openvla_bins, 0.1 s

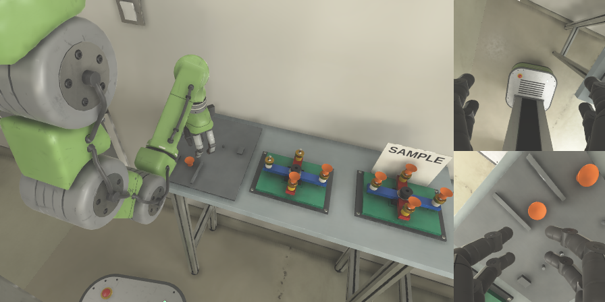R -82 -14 866, 0 68 74, -48 -65 59, 37, tips 18 -27 146, 18 27 146, -18 27 147, -18 -27 147. L -434 -107 842, -1 67 74, 100 -1 2, 126, tips 18 74 147, 18 -74 147, -18 -74 147, -18 74 147. Base. Camera 721, 0 -67 -74

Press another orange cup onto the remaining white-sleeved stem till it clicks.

112 124 134 128 118 118 76 128 128 128 128 128 128 128 128 128 128 128 128 128 128 128 128 128 128 255 128 128 128 128 128 128 128 128 128 128 128 128 128 128 128
